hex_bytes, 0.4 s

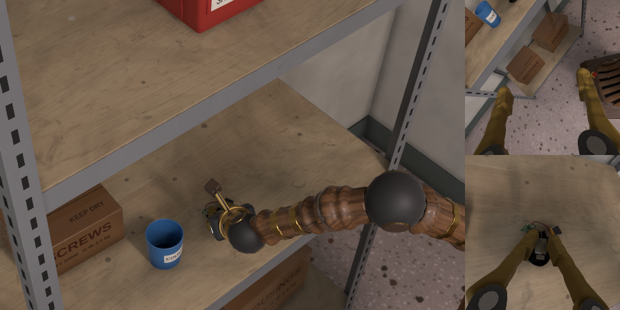R 51 1250 986, -20 65 73, 93 -12 36, 15. L 185 1171 503, -17 68 71, 98 18 7, 100. Camera 1953, 4 74 68, 100 -6 0

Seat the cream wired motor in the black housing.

8137F77FB9CB84B661E31800800800800800800000
